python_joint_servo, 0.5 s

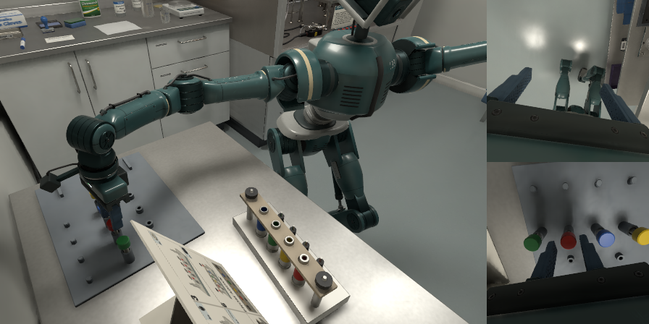R joints 45 92 -32 51 81 -96 23, 281 -762 93, 3 -8 -100, -89 -45 0, 38. L joints 120 41 -78 100 -60 115 -112, 377 177 289, 0 0 -100, 0 -100 0, 110. Torso joints 259. Base. Camera 775 -654 606, -72 28 -63, 35 94 3
right.servo_j([0.779, 1.605, -0.555, 0.898, 1.411, -1.682, 0.394])
right.gripper.move(0.038)
left.servo_j([2.096, 0.720, -1.369, 1.745, -1.042, 2.009, -1.954])
left.gripper.move(0.110)
torso.move(0.259)
base.move(0.000, 0.000, 0.000)

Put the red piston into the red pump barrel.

right.servo_j([0.742, 1.624, -0.617, 0.906, 1.488, -1.619, 0.401])
